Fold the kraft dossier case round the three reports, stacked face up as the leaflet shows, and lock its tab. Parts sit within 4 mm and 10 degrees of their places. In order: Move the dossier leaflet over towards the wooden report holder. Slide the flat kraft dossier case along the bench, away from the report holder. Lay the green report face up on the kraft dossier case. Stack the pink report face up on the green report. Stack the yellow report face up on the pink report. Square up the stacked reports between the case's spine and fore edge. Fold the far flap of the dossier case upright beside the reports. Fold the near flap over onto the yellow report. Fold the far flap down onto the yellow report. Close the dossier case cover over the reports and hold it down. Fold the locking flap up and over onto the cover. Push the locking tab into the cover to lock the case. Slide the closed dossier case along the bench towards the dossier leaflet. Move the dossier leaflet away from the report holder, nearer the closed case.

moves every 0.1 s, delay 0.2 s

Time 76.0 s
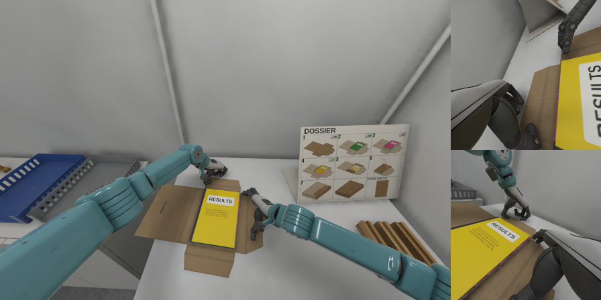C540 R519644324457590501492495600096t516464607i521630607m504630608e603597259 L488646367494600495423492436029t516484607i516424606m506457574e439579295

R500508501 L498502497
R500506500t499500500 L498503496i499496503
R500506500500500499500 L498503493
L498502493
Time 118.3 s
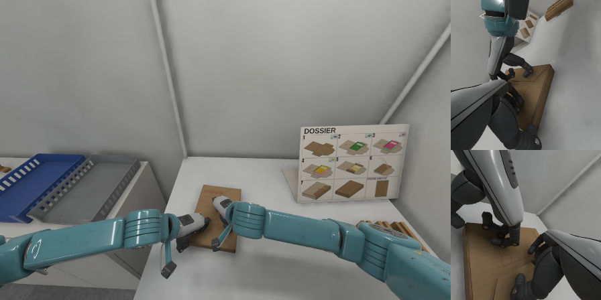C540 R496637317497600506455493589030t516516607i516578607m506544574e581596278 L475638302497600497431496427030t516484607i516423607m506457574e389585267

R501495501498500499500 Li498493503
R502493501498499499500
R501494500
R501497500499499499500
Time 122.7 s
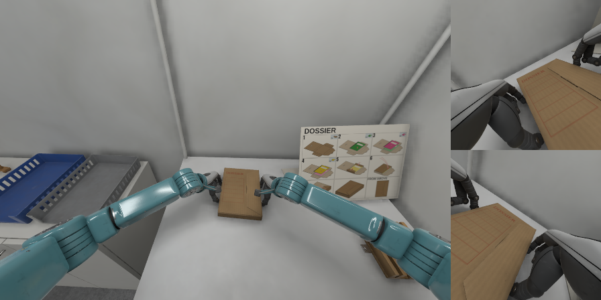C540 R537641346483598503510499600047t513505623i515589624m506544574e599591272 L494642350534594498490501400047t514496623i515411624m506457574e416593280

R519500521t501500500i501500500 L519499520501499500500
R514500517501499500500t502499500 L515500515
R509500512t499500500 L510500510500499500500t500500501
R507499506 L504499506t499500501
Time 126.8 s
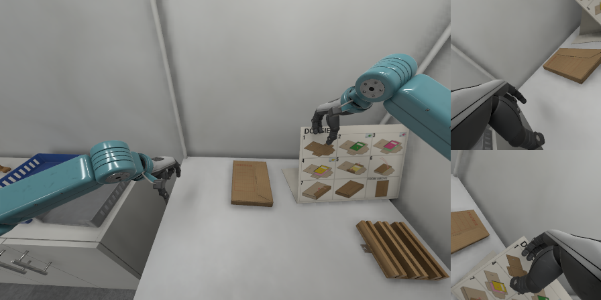C540 R580574355518598498487504599046t515515624i521576625m504576625e614553278 L454605328506600500478501402047t515496624i515411624m506457574e384571272

R544490523499494488500 L491497494
R542498530498493487500i500501500
R540502533498493486500
R538503534499493486500
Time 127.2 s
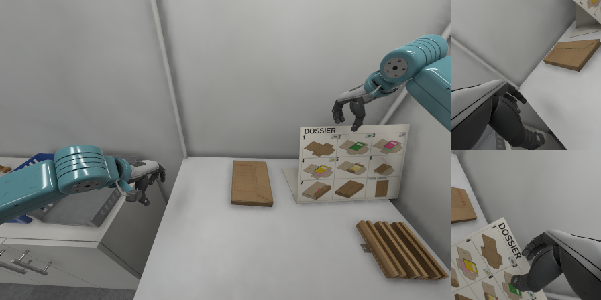C540 R599568363533594499480509598044t515518624i521577625m504577625e614548279 L446603322500600501476501403047t515496624i515411624m506457574e376566263

R536503533500493487500
R529505527500495491500
R521507520500497495500
R512506513
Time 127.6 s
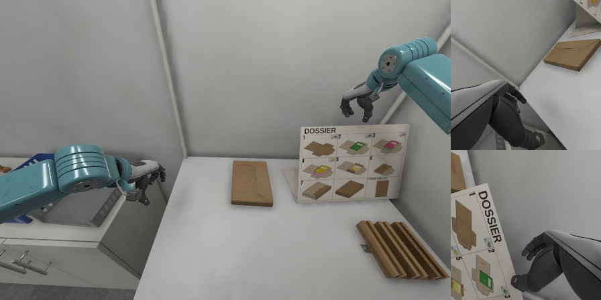C540 R615568376549587501472515595044t515517624i521577625m504577625e606544286 L446603322500600500476500403047t515496624i515411624m506457574e376566263

R506503507501499498500
R502502503
hold
R500500500500500500500
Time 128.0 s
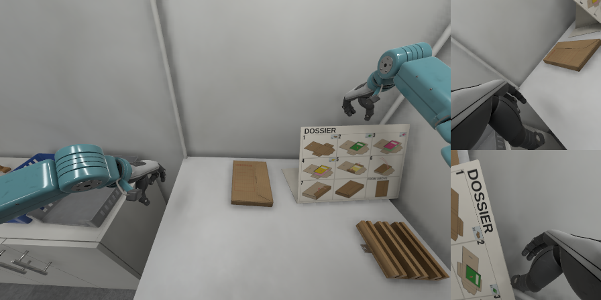C540 R620570381552585502471516594044t515517624i521577625m504577625e601542290 L446603322500600500476500403047t515496624i515411624m506457574e376566263

hold
hold
hold
R500507499t500503500i500497500m500497500
R500513497t500505500i500495500m500495500
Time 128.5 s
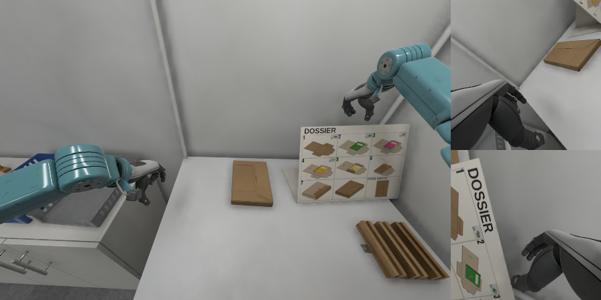C540 R620570381552585502471516594044t515517624i521577625m504577625e601542290 L446603322500600500476500403047t515496624i515411624m506457574e376566263

R501516495t500505500
R501514494t500505500i500495500m500495500e511508492
R501513494t500504500i500495500m500495500e510506493
R501513493t500504500i500495500m500495500e510506493
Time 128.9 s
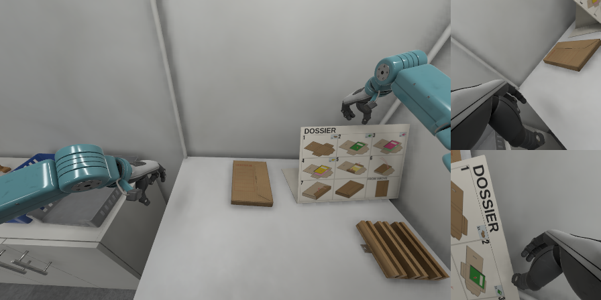C540 R620575380552585502471516594036t515521624i521572625m504572625e603546288 L446603322500600500476500403047t515496624i515411624m506457574e376566263

R500513493t500504500i500495500m500495500
R500512493t500505500i500495500m500495500
R500508495t500505500i500495500m500495500
Rt500505500i500495500m500495500
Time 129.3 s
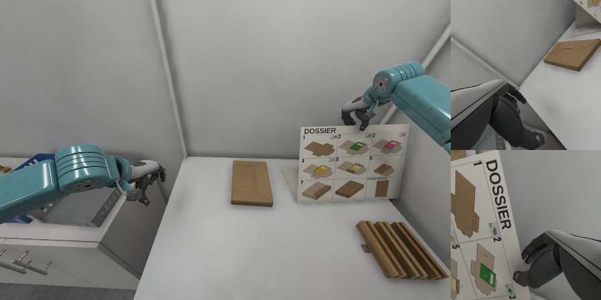C540 R621580377552585502471516594026t515526625i521566625m504566625e607549285 L446603322500600500476500403047t515496624i515411624m506457574e376566263

Rt500505500i500495500m500495500
Rt500505500i500495500m500495500
Rt499505500i500495500m500495500
Rt499503500i500495500m500495500
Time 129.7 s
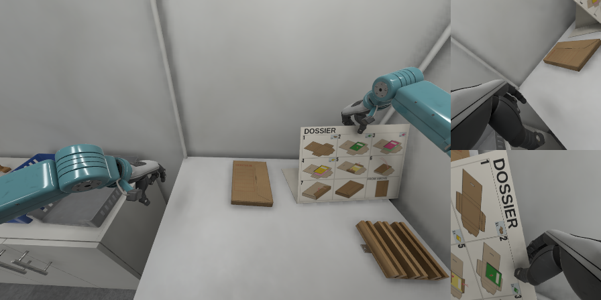C540 R621582376552585502471516594015t516531625i521561625m504561625e609550283 L446603322500600500476500403047t515496624i515411624m506457574e376566263

Rt500500499i500495500m500495500
Ri500495500m500495500
Rt501511497i500495498m500498499
R500499500t502525491i499487493m500495496
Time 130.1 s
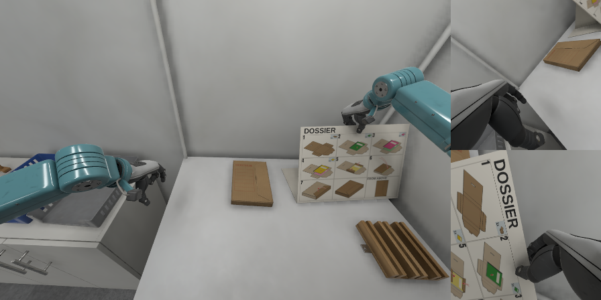C540 R621582376552585502471516594004t515535625i521554626m504554625e609550284 L446603322500600500476500403047t515496624i515411624m506457574e376566263

R500497498t504537482i498479488m501491493
R500494496t505535481i498478487m501489493
R500491492i498477487m500487493
R500488487t504533482
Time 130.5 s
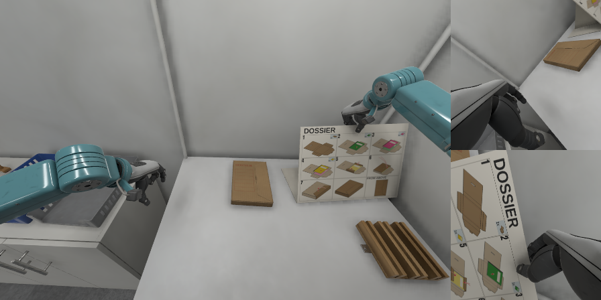C540 R621582376552585501471516594000t515540623i521552625m505553625e609550283 L446603322500600500476500403047t515496624i515411624m506457574e376566263

R499485483
R499482480
R499477480
R499473481
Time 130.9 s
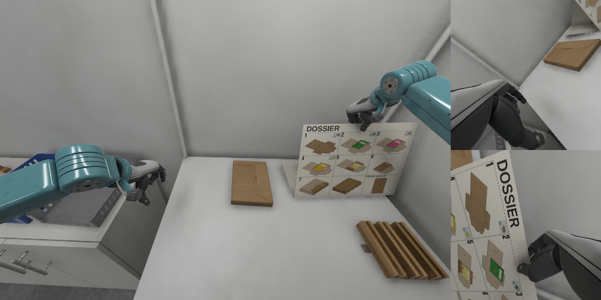C540 R621578371552585502471516594000t515540623i520552625m501551624e613549280 L446603322500600500476500403047t515496624i515411624m506457574e376566263

R499471485
R499470489
R499472493
R499476496
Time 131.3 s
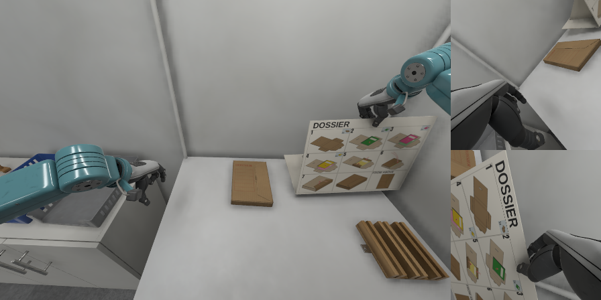C540 R620567363552585502471516594000t516540623i520552625m502550624e617546275 L446603322500600500476500403047t515496624i515411624m506457574e376566263

R500484499
R500490500
R499494500
Rt503534482i499476487m503491495
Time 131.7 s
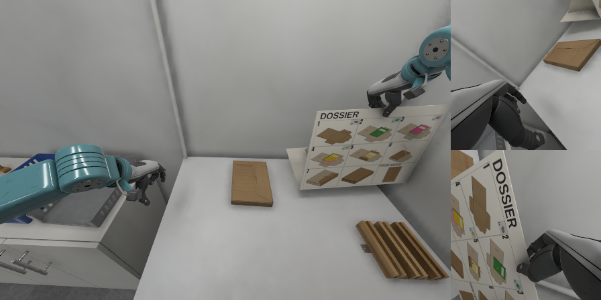C540 R620558361552585502471516594000t516540623i520552625m502550624e617542276 L446603322500600500476500403047t515496624i515411624m506457574e376566263

hold
R500499500
hold
hold
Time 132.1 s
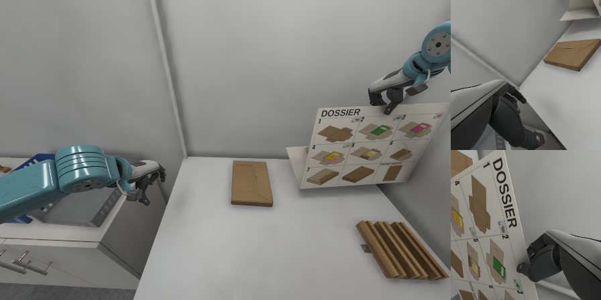C540 R620556361552585502471516594000t516540623i520552625m503551624e616542276 L446603322500600500476500403047t515496624i515411624m506457574e376566263

hold
Rt502533481 B499502499
B495507498
B489514496
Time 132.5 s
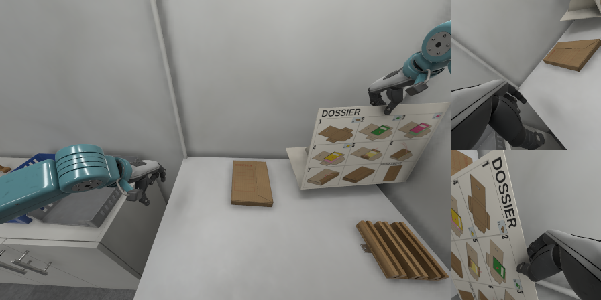C540 R620556361552585502471516594000t516540623i521552625m503551624e616542276 L446603322500600500476500403047t515496624i515411624m506457574e376566263

B484521493
B479528491
B474534489
B470540487
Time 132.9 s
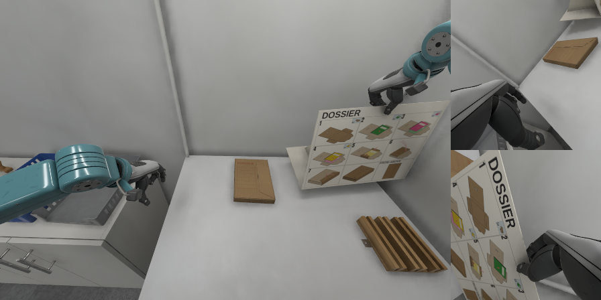C540 R620557361552585502471516594000t516540623i521553625m503551624e616542276 L446603322500600500476500403047t515496624i515411624m506457574e376566263

B466544485
B463548484
B461552483
B460554483
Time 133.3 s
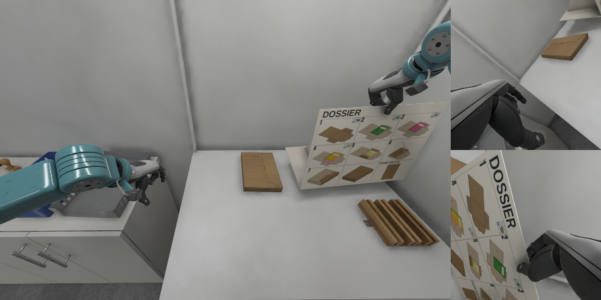C540 R620557361552585502471516594000t516540623i521552625m503551624e616542276 L446603322500600500476500403047t515496624i515411624m506457574e376566263

B459555482
Rt501533481 B459555482
L500500500 B460554482
B461552483
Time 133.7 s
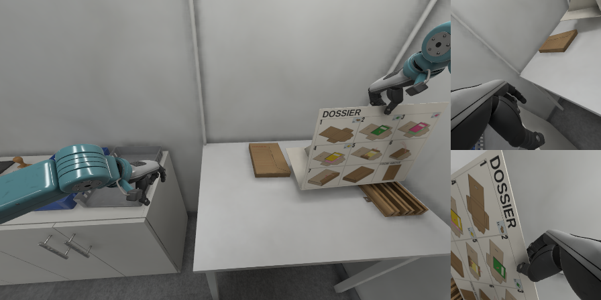C540 R620556361552585502471516594000t516540623i521552625m503551624e616542276 L446603322500600500476500403047t515496624i515411624m506457574e376566263

B463549484
B466546485
B469541487
B473536488
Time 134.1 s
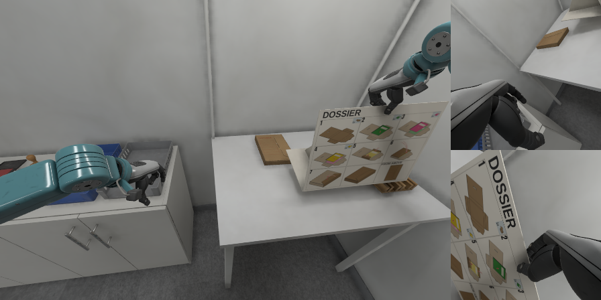C540 R620556361552585502471516594000t515541623i521552625m503551624e617542276 L446603322500600500476500403047t515496624i515411624m506457574e376566263

B477530490
B482523492
B487516495
B493509497
